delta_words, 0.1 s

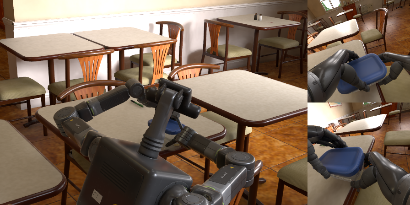R 108 798 1697, -54 62 58, 73 0 68, 70, tips 15 6 125, 21 93 125, 4 88 126, -12 87 122, -27 88 109. L 76 733 1744, 31 93 -20, -71 9 -69, 94, tips 15 14 122, 21 -95 126, 4 -95 125, -12 -95 122, -28 -99 105. Camera 1559, 1 34 94, 100 -2 0

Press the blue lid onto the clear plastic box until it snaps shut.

R right 0 tipaway 0 close 15t501514500i500488501m500497500r500500500l500501500 L down 8 near 1 close 15t499472505i500518501m500512500r501504500l500500500
